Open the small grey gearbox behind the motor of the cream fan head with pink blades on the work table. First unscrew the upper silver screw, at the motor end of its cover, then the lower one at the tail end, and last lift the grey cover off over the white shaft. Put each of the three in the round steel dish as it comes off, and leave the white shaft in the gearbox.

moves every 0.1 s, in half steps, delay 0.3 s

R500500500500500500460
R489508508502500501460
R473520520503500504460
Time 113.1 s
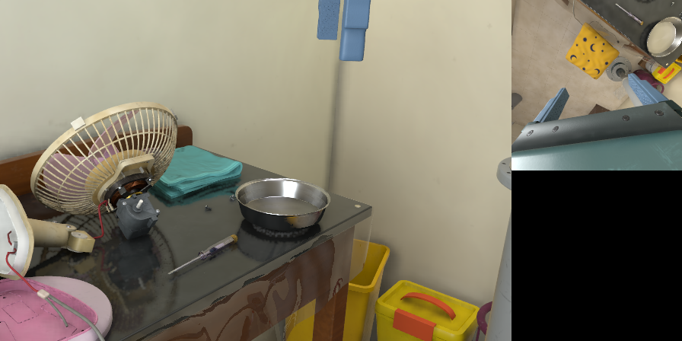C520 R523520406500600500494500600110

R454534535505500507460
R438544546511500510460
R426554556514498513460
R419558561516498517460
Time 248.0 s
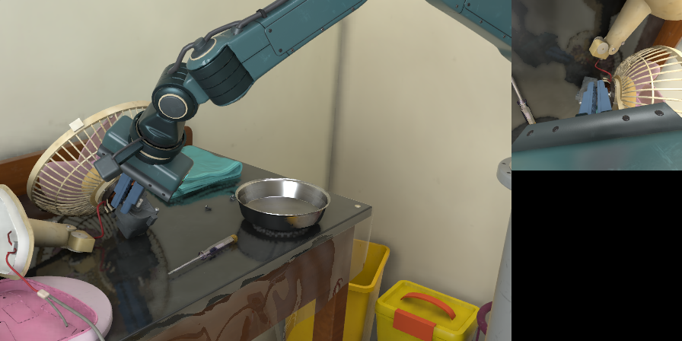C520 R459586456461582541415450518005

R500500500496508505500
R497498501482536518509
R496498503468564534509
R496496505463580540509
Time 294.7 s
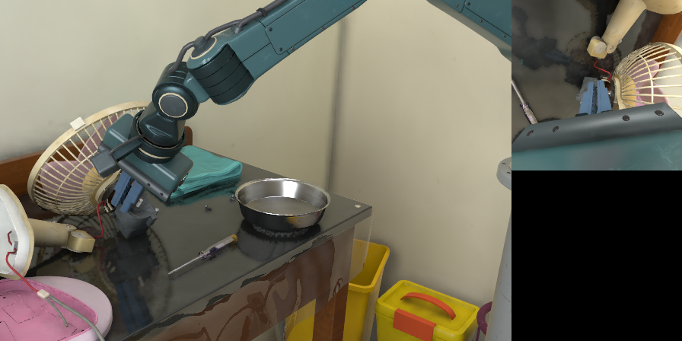C520 R459585456461582541418449524005

R496496503469564532509
R497496505463578540509
R497496505460582541509
R498498504471564533509
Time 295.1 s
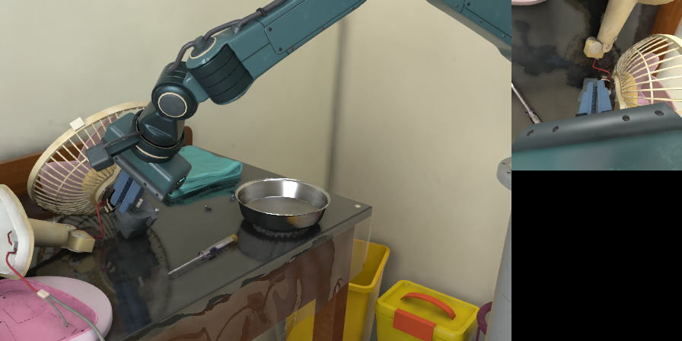C520 R459585456461582541438443554006

R499498502485532517500
R499500502
hold
R499500502501500498490
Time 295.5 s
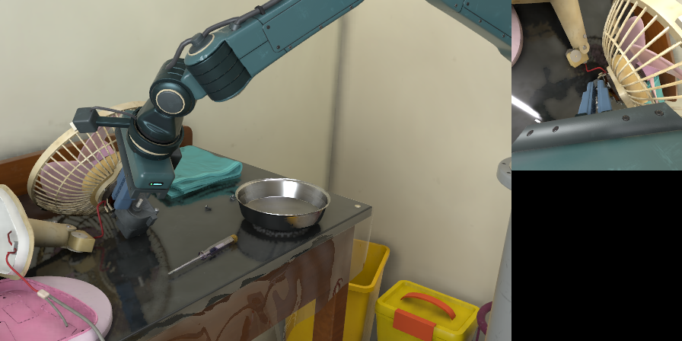C520 R458585456460582542472446580006

hold
hold
R501502498510478489500
R504502497526446475500
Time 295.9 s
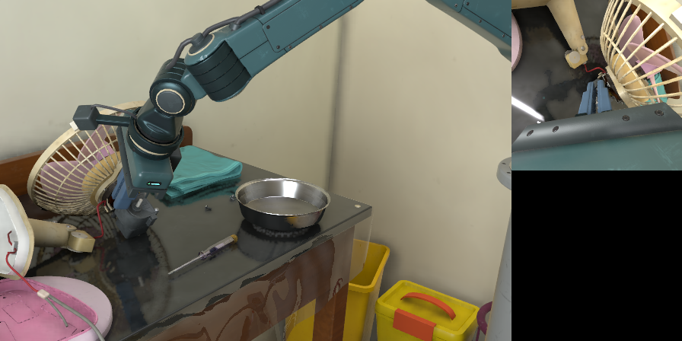C520 R458585457461582541472447580006

R504504495535426464500
R504504495540418459500
R503504495536426462500
R502502496520456476500
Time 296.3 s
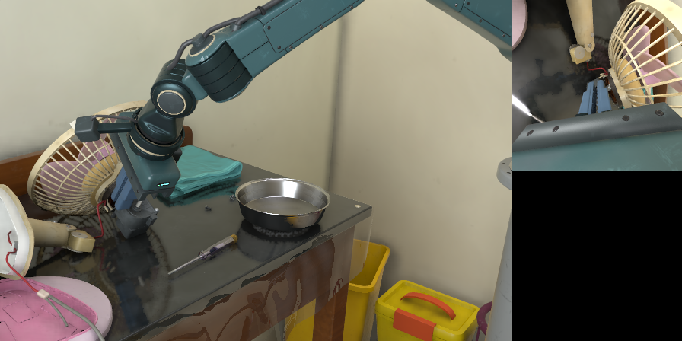C520 R459585456460582541442443558005

R501500498507484490500
hold
hold
R498500499499500502509
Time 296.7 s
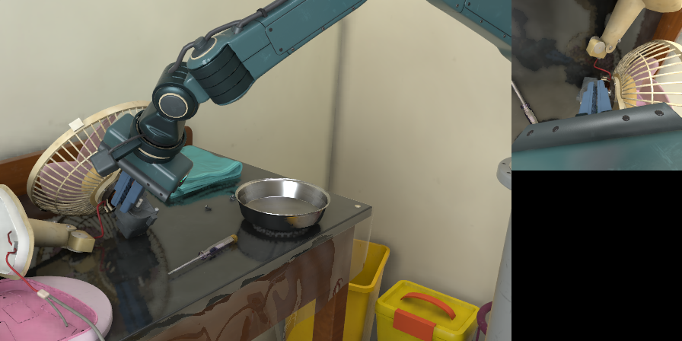C520 R459585456461582542418449524005

R498500499496506503500
R497498501483532516500
R496498503469562532500
R498496504463580540500
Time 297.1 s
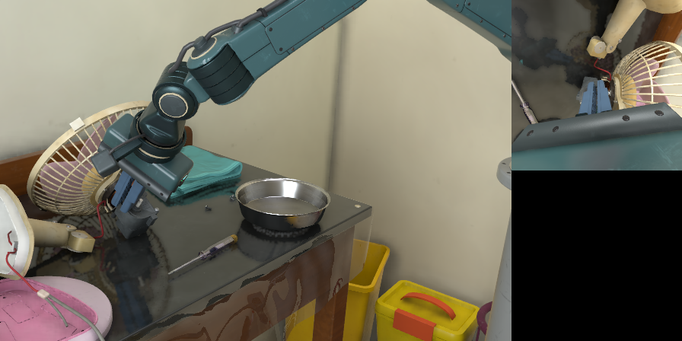C520 R459585456461582541419448526005

R497496505462582542509
R498498504471562533509
R499498502486530515500
R501500503
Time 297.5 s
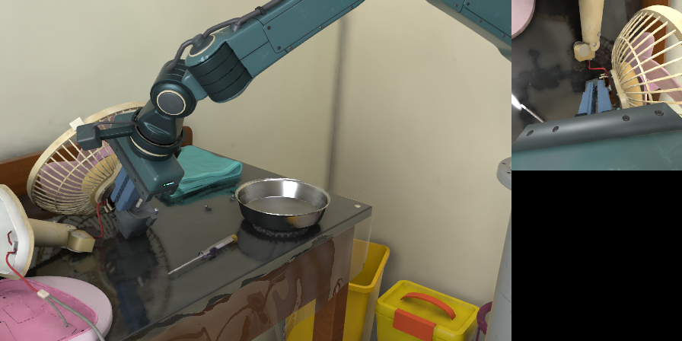C520 R459585456461582542459444572006

hold
hold
R500500500500500500490
hold
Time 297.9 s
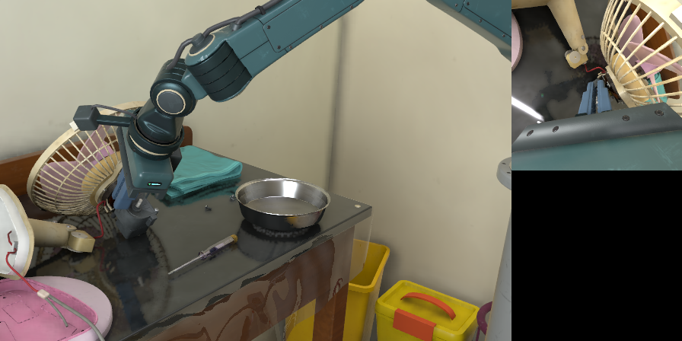C520 R459585457460582541472446580006

R500500500502494496500
R501502498515468483500
R502502496531438468500
R503504495539420461500
R504504495540418459500
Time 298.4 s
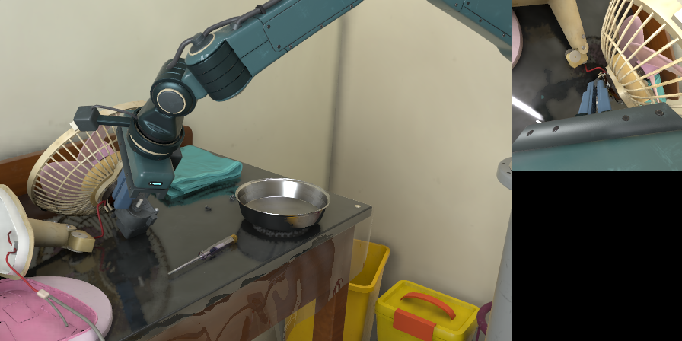C520 R459585456461582541457444570005

R502502496528440469500
hold
R501500498502494496500
hold
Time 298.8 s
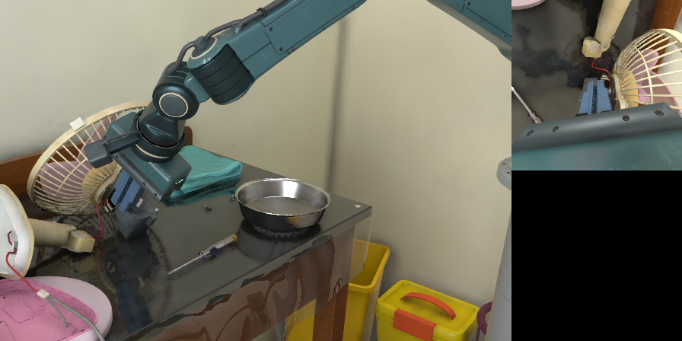C520 R459585456460582542420447529005

hold
R500500500500500500509
R500500500496506503500
R497498501483534516500
R496498503469564532500
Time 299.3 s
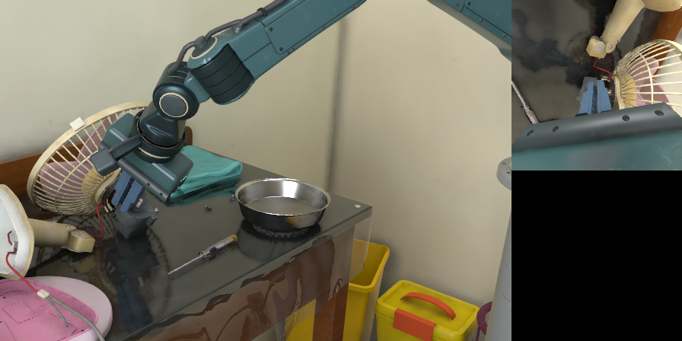C520 R459585456460582542419448526005

R496498503462580542500
R497498505462582542509
R498498504473558529509
R499500502487526514509
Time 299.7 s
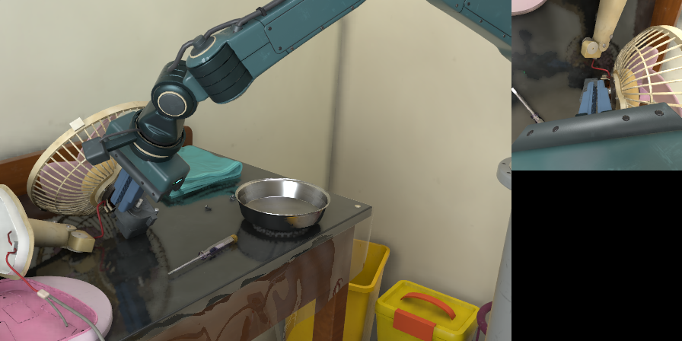C520 R459585456461582541440443556006

R499500502496506503500
hold
hold
R499500502500500500490
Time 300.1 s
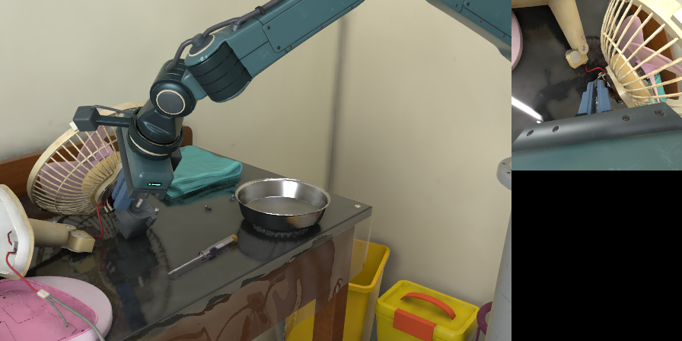C520 R458585456460582541472446580006

R499500502504494497500
R501502498517466484500
R502502496531436468500
R504504495538418458500
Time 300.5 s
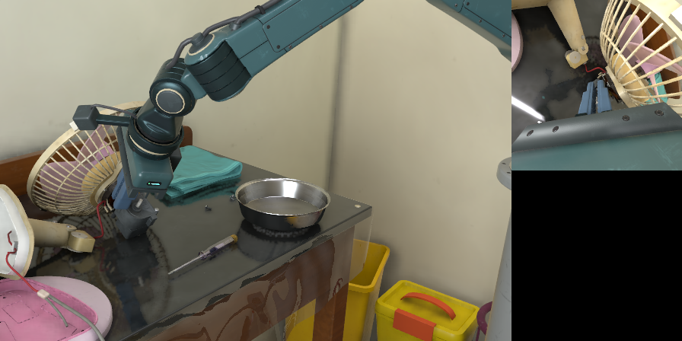C520 R458585456461582541469446578006

R505504494541416457500
R504502495531438468500
R502502496515468483500
hold
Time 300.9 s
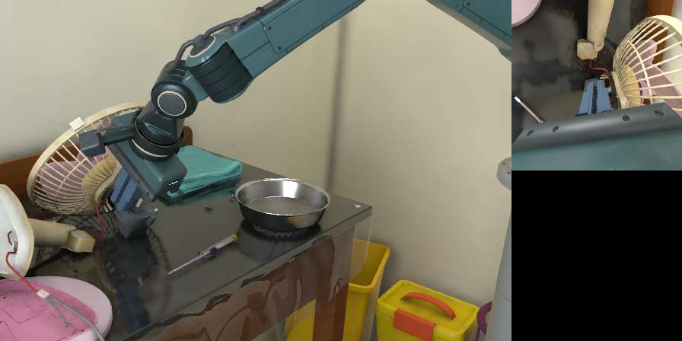C520 R459585456460582541425445537005

hold
R500500500500500500509
hold
R500500500496506503500
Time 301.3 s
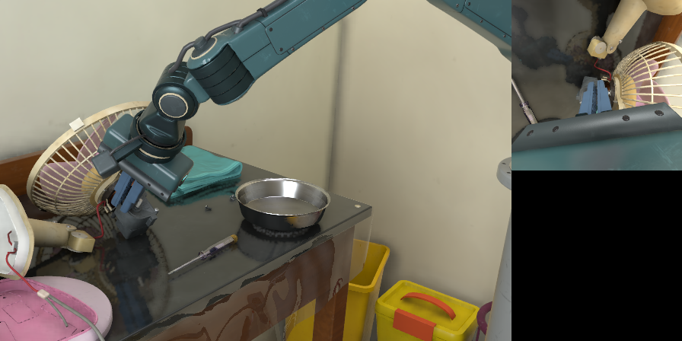C520 R459585456461582542417449523005

R497500501483534516509
R496498503468564534509
R496496503462580542509
R497496505460584541509
R498498504470562530509
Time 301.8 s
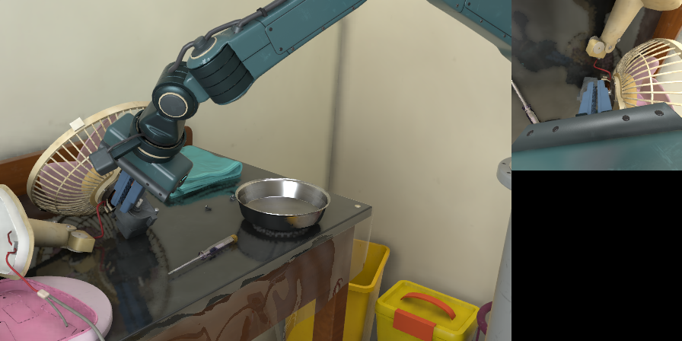C520 R459585456460582541432444547006

R499500502486530515500
hold
hold
R500500500500500500490
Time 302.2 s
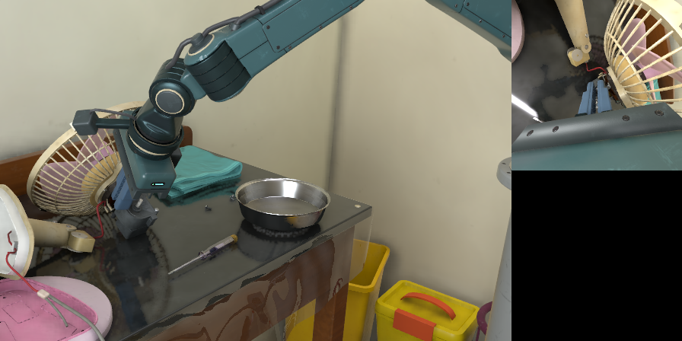C520 R458585456461582541471446579006

hold
R500500500502494496500
R501502498515466483500
R502502496531436468500
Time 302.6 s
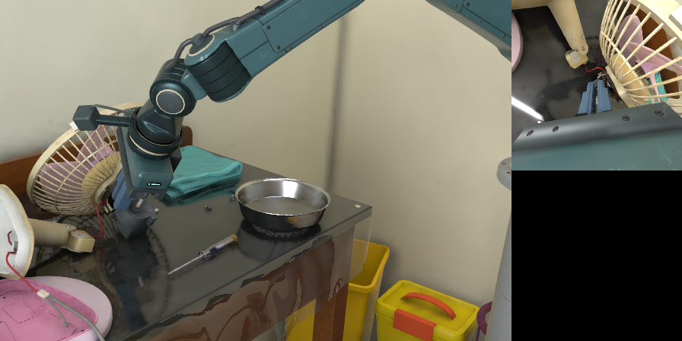C520 R458584456461582542473446580006

R504504497540418459500
R504504497541416457500
R504502497531436468500
R503502499514470485500
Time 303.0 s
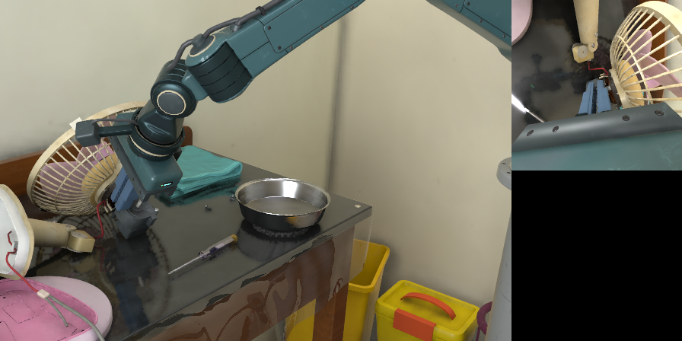C520 R459585456460582541437443552005

hold
R500500500
R500500500500500500509
hold
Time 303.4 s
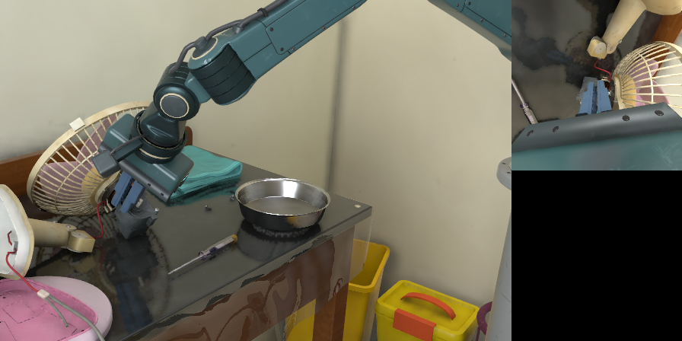C520 R459585455460582541417448523005

hold
R499500502490522511500
R496498503474554527500
R496498503464576538509
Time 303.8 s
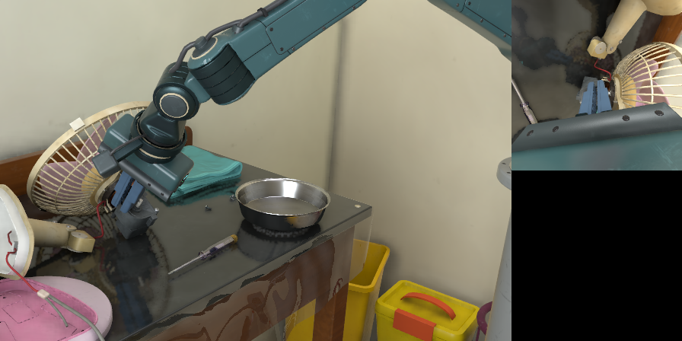C520 R459585455460582541417448523005

R497498505460582541509
R497498505465572536509
R498498504478544523509
hold
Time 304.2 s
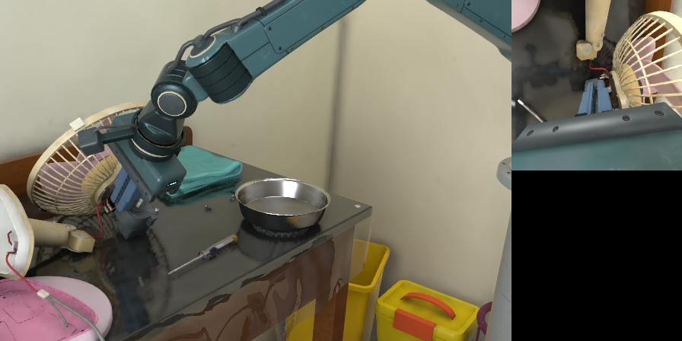C520 R459585456460582542452443567006

hold
R499500502500500500490
R500500500504496497500
R501502498517468484500
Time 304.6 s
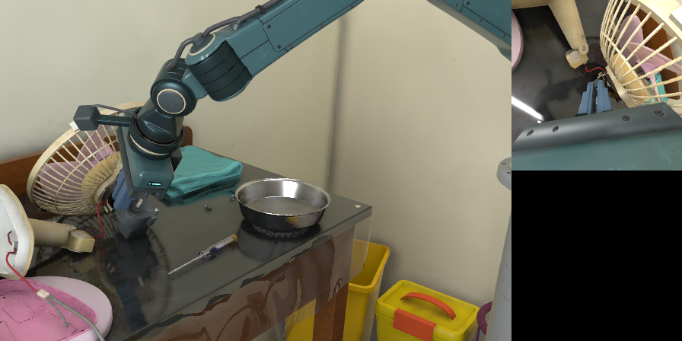C520 R458585456460582541472447580006

R502502496531438468500
R504504495538420458500
R504504495539418457500
R504502497528440469500
R502500496513472486500
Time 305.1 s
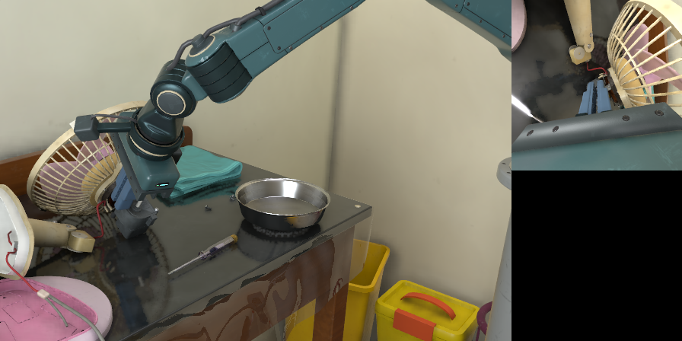C520 R459585456461582542443443559005

R501500498
hold
R500500500500500500509
hold
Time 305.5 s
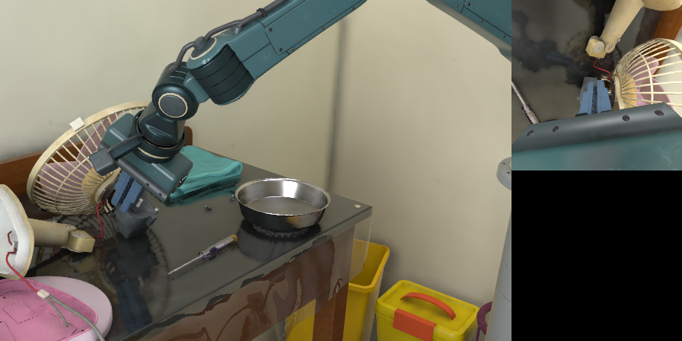C520 R459585456461582542419448526005

hold
R499498502488524512509
R496498503473556529509
R496496503463578540509
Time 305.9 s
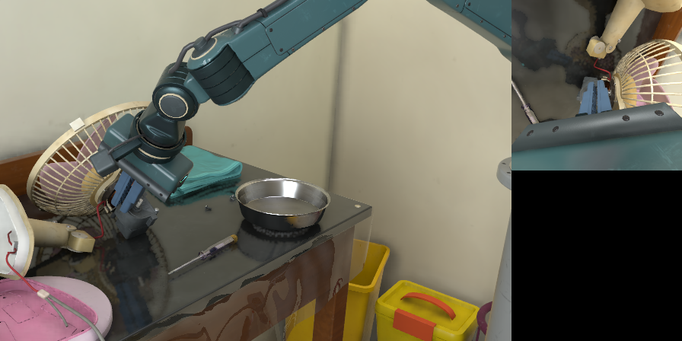C520 R459585455460582542419448526005

R496496505459584543509
R498498504468566534500
R498500504483534516509
R501500503
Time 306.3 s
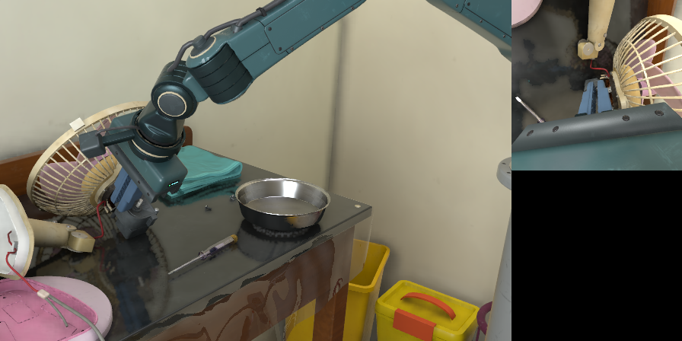C520 R459585456461582542450443565006

hold
hold
R500500500500500500490
hold
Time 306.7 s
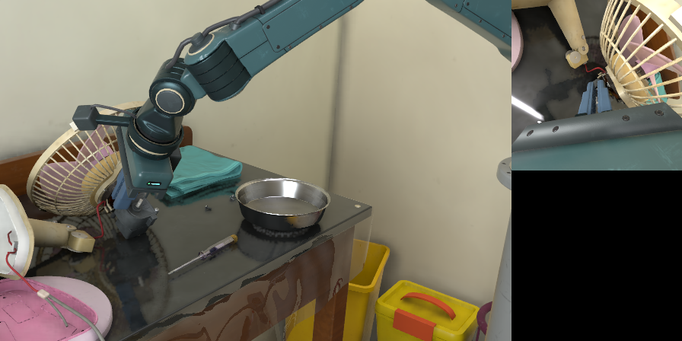C520 R459584456461582541472447580006

R500500500504494497500
R501502498517466484500
R502502496531438468500
R503504495537422460500
R504504495538418458500
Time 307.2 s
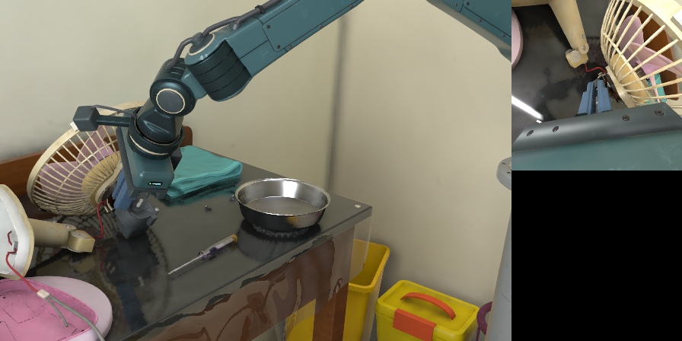C520 R459585456461582541462444574005

R504502497532432466500
R501502498518464482500
hold
hold
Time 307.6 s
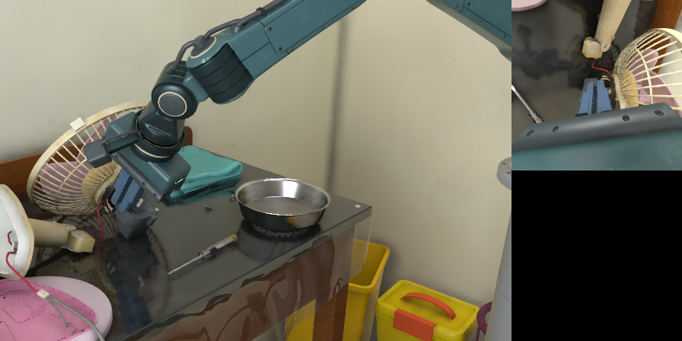C520 R459585456461582541419448527005

hold
R500500500500500500509
R500500500496504503500
R499498502483532516500
R496498503469562532509
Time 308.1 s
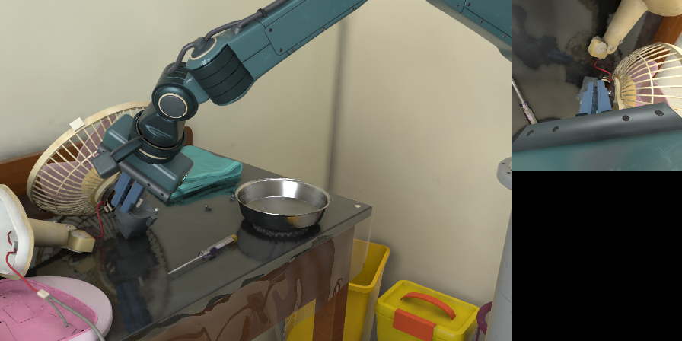C520 R459585455461582542417449522005

R497498505463578540509
R497498505463580540509
R497498505468568534509
R498498504482536518500
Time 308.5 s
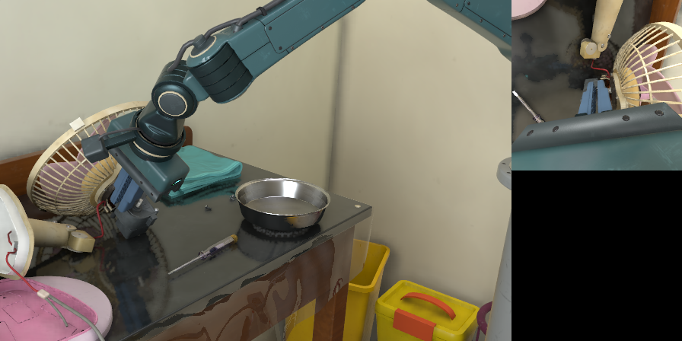C520 R459585456460582541442443558006

hold
hold
R500500500
R500500500500500500490
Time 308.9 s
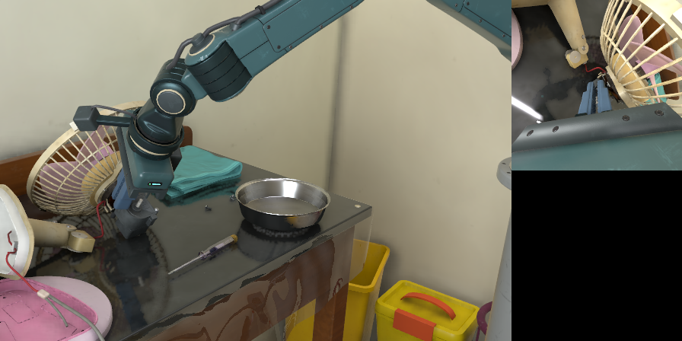C520 R458585456460582541472446580006

hold
R501500498508486493500
R502502496522456477500
R502502496534430463500
R504504495538420458500
R504502497536424462500
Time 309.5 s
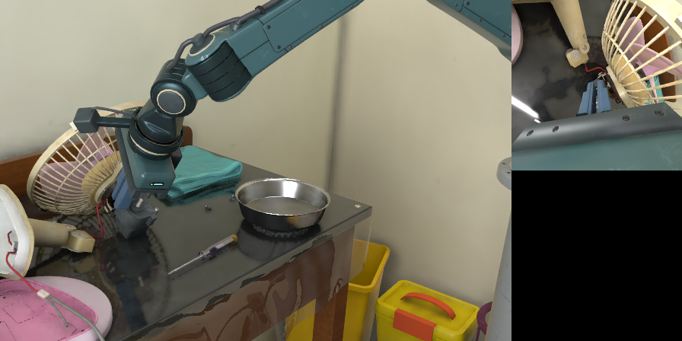C520 R459585456460582542458444571005

R504502497523452476500
R501500498509480491500
hold
hold
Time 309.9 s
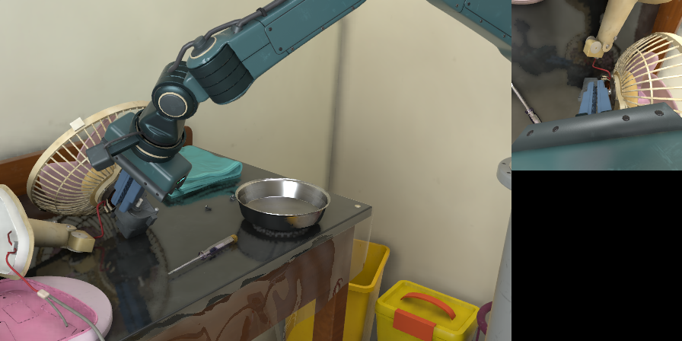C520 R459585456461582542419448527005

R500500500500500500509
R500500500496506503500
R497498501483534516500
R496498503470562530509
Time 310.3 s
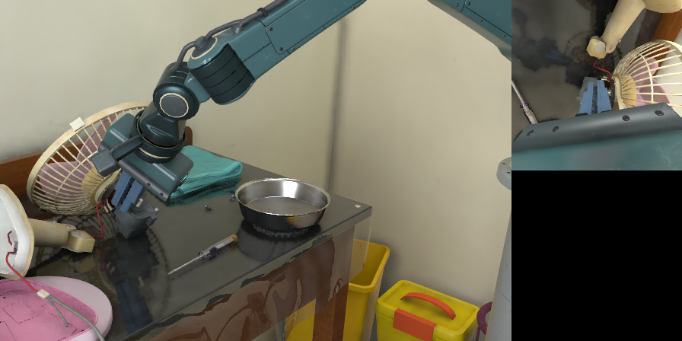C520 R459585456460582541418448524005

R496498503464576538509
R497498505462582542509
R498498504471562533509
R501500503486530515509
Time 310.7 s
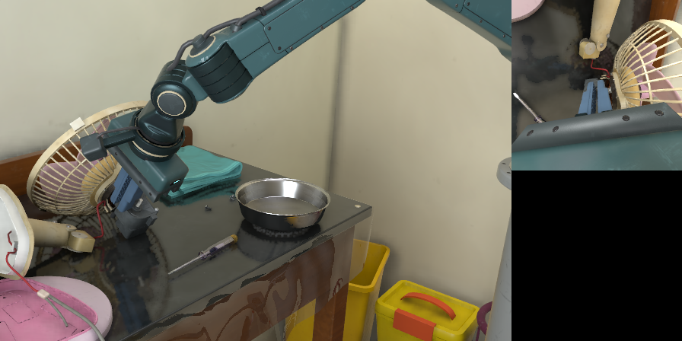C520 R459585456461582541444443560006

R501500503
hold
R500500500501500498490
hold
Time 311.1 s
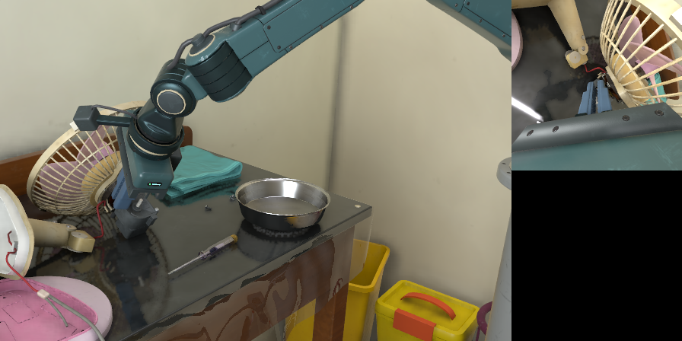C520 R458585456460582542472446580006

hold
R500502500510478489500
R502502496524446474500
R504504495536424462500
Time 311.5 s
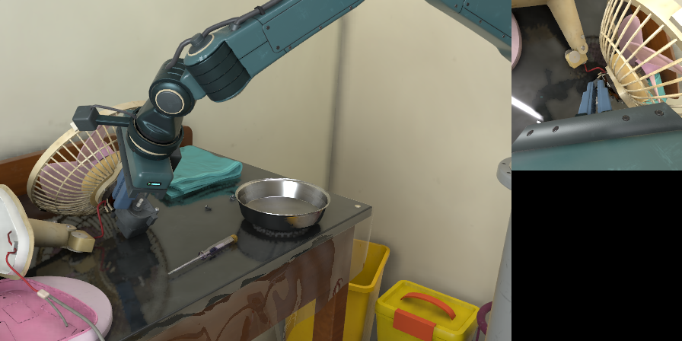C520 R459585457461582542472446579005

R504504495540416459500
R504504495537422460500
R504502497524450474500
hold
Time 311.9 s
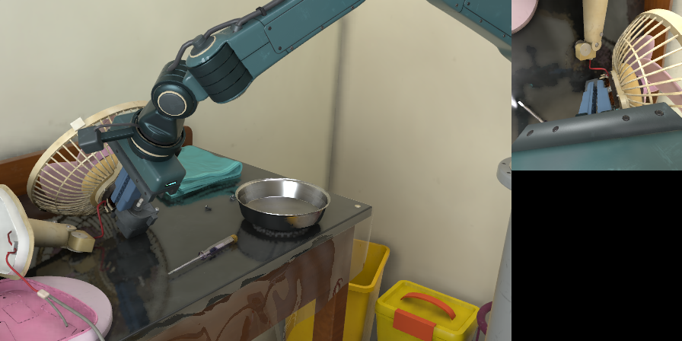C520 R459585456460582541424445536005

hold
hold
R499500497500500500509
R498500499497506501500
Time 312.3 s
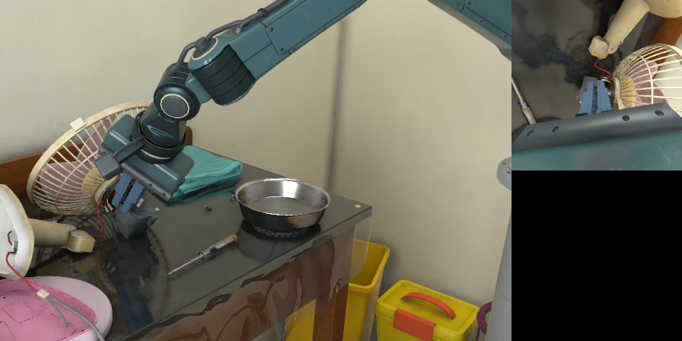C520 R459585456460582542416449520005

R497498501483532516500
R498498504469564532500
R497496505461580539509
R499498506460584541509
R499498506467568535509
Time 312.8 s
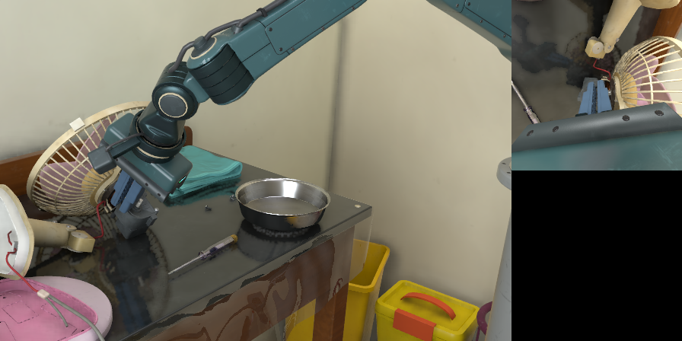C520 R459585456460582541429444543006

R498498504484536519509
R499500502495512506509
hold
hold
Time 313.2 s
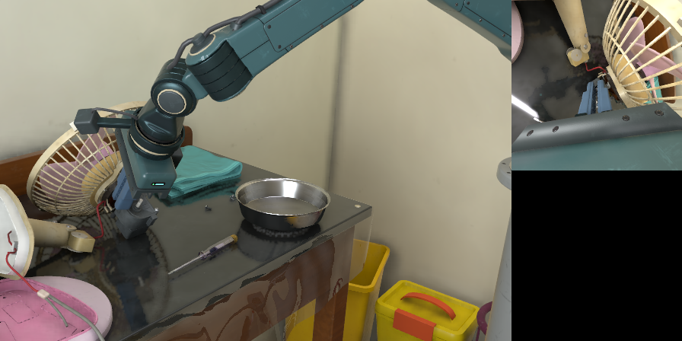C520 R459585457461582541471446579006

R500500500500500500490
R500500500504494497500
R501502498518466482500
R502502496532434466500
R502502496538418458500
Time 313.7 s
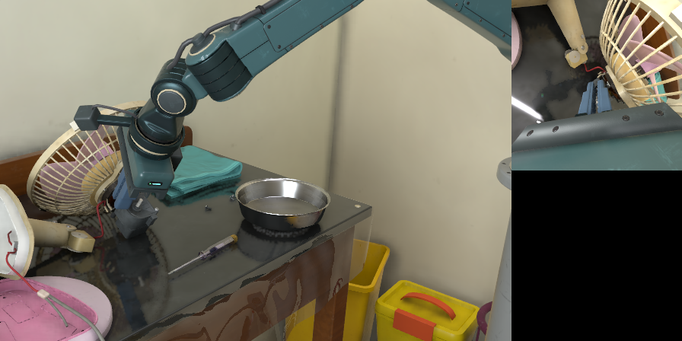C520 R459585457460582541472446580006

R504502497537422460500
R502502496524448474500
hold
hold
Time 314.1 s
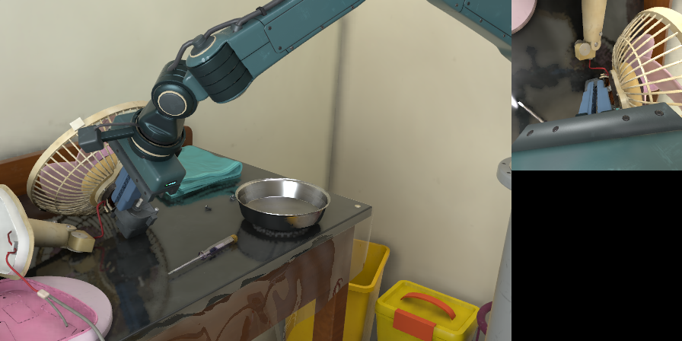C520 R459585456461582541426445538005

R500500500500500500500
hold
R501500498500500500509
hold
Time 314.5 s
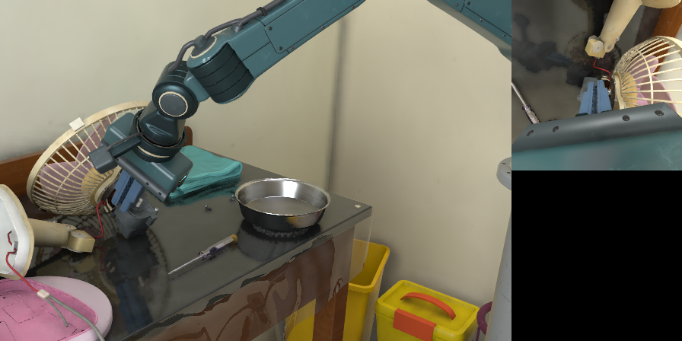C520 R459585456461582541420447529005

R500500500498506504500
R497498501483534516500
R496498503469564532500
R496498505462580542500
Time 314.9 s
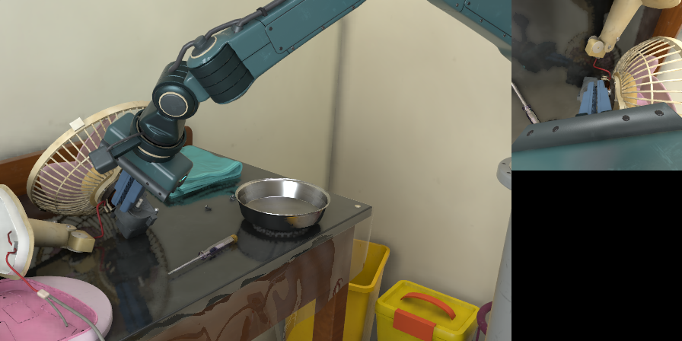C520 R459585456461582541420447529005

R497498505462580542500
R498498504474552525509
R499500502491520509509
R499500502
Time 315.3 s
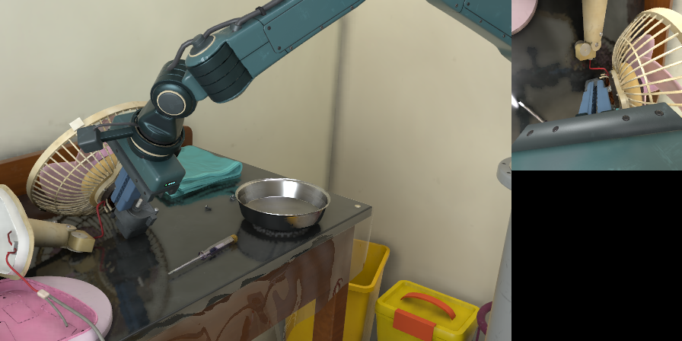C520 R459585456460582542456443570006

hold
hold
hold
R500500500500500500490
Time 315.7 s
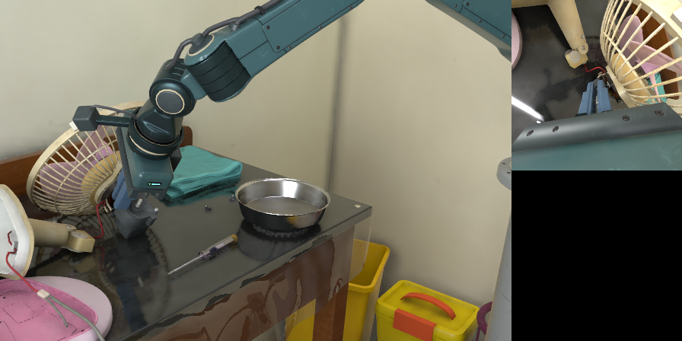C520 R458585456461582542472446579006

R500500500501494498500
R501502498515466483500
R502502496531438468500
R502502496539422461500
R504502497539420461500
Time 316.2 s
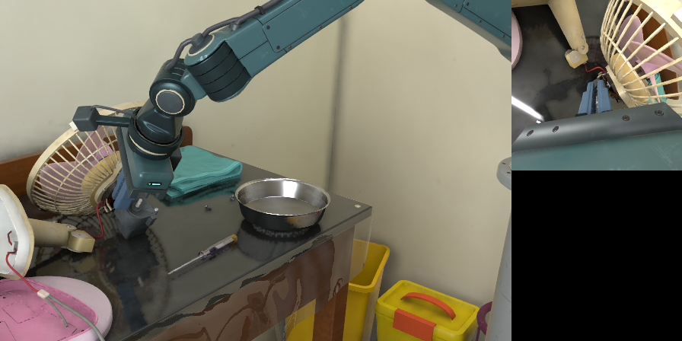C520 R459585456460582541468446578006

R504502497527444471500
R501500498511474486500
R501500498502494496500
hold
